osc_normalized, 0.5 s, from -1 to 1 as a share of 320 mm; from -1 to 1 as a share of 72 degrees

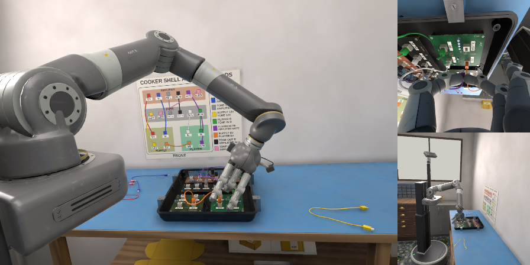R 533 -130 95, -11 52 -85, -96 -26 -4, 1, tips 0 -14 159, 30 95 176, 0 10 160, -30 103 173. Base. Camera -128 -424 437, 85 50 -19, 49 -87 -8

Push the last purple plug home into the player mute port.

[-0.008, -0.022, -0.103, 0.007, 0.004, 0.009, 1.00, 0.000, 0.000, 0.000, 0.000, 0.000, 0.000, 0.000, 0.000, 0.000, 0.000, 0.000, 0.000, 0.000, 0.000, 0.000]
